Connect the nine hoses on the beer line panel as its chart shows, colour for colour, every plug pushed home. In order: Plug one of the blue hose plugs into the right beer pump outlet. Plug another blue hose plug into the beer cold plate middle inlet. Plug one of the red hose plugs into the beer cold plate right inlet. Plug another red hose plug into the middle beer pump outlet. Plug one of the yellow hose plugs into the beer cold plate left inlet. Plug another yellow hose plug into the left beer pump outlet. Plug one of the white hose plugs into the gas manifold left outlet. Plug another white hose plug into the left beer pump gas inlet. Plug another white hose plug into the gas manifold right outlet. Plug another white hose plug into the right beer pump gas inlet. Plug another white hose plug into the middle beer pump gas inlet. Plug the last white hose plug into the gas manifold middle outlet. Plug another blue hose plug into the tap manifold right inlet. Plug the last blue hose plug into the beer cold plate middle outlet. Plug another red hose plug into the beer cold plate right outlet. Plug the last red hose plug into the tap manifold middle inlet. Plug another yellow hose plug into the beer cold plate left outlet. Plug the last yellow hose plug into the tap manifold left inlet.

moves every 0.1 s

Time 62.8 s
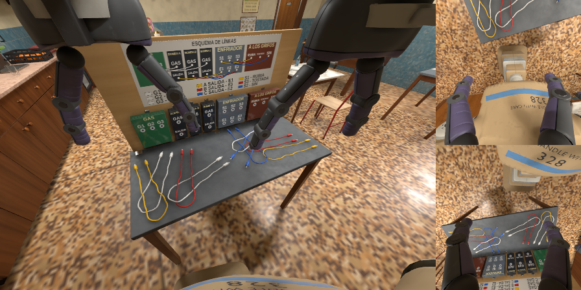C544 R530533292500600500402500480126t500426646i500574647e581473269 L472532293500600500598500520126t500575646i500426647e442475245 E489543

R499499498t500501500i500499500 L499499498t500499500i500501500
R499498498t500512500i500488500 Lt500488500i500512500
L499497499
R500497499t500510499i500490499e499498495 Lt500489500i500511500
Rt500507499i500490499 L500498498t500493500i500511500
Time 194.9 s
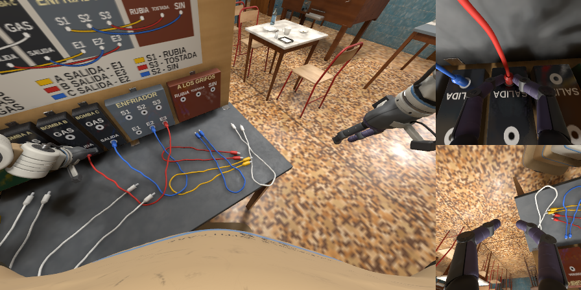C555 R591584316496598520401500483027t500478646i500522646e630510265 L371623328469577556412500452010t500515645i500488646e358541252 E500554

L500496500t500503500i500496500
L503491494t500506500i500492500
L506484489t500507500i500492500
L507480486t500503501
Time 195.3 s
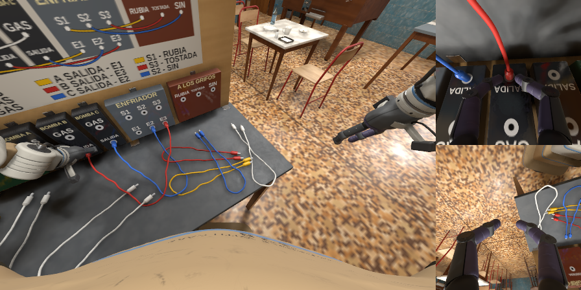C555 R591584315497598520401500483027t500478646i500522646e631510264 L372620326469576557413500451024t500521645i500481646e358541249 E500554

L507481487
L505487491
L502494496
L501497498
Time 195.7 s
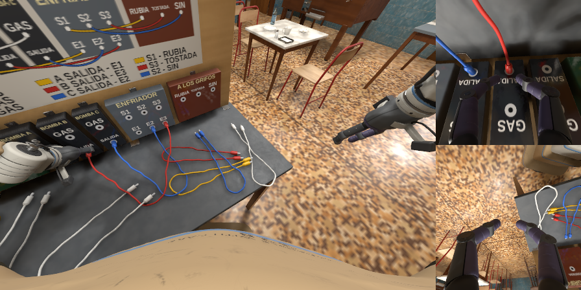C555 R591584315497598520401500483027t500478646i500522646e631510264 L374615322469576557413500452027t500522646i500478646e358540248 E500554

hold
hold
L494499495495501497500
L486500490489503494500
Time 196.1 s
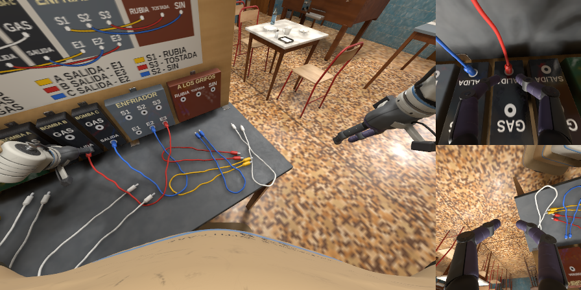C555 R591584315497598520401500483027t500478646i500522646e631510264 L373614321470578555412500452027t500522646i500478646e357540247 E500554

L479501485482506491500t500501500
L474502481477507490500
L472502480476507489500
L475502481477507490500
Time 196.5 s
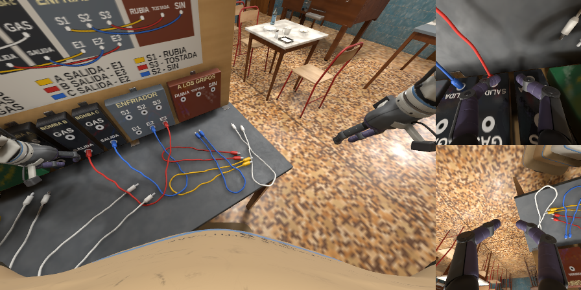C555 R591584315497598520401500483027t500478646i500522646e631510264 L363616314486594531408500460028t500522646i500478646e357539243 E500554

L482501486482505493500
L489500491488503496500
L495499494494502498500
hold
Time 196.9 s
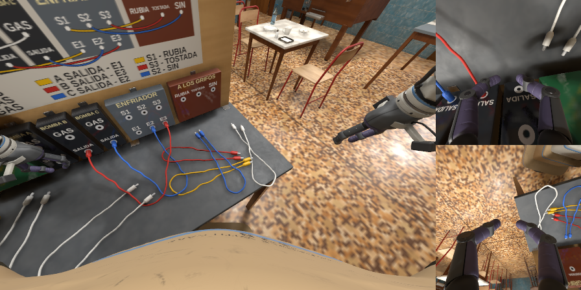C555 R591584315497598520401500483027t500478646i500522646e631510264 L358617309496599513406501466028t500522646i500478646e358537248 E500554

hold
hold
B500500501
B500500509
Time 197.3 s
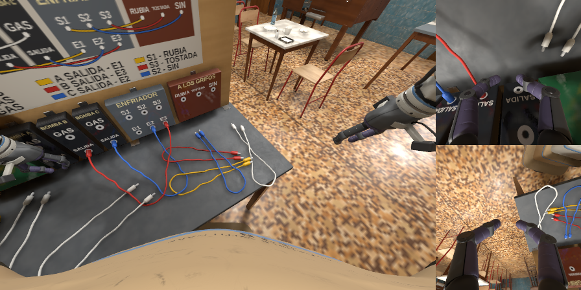C555 R591584315497598520401500483027t500478646i500522646e631510264 L358617309496599513406500466028t500522646i500478646e358537249 E500554

B500500525
B500500542
B500499554
B499499563
